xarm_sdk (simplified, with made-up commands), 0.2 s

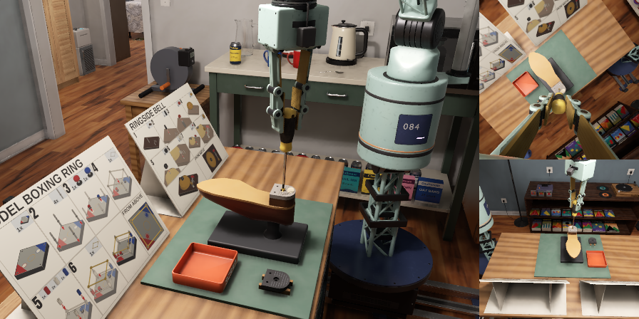R 697 -573 1165, 0 0 -100, -39 92 0, 32. Base. Camera 1602 -733 1505, -90 5 -43, 6 100 1
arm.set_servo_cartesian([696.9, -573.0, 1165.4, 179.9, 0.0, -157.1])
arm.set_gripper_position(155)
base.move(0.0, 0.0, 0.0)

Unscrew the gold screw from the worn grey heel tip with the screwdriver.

arm.set_servo_cartesian([697.3, -572.6, 1162.4, 179.9, 0.0, -136.4])
arm.set_gripper_position(0)
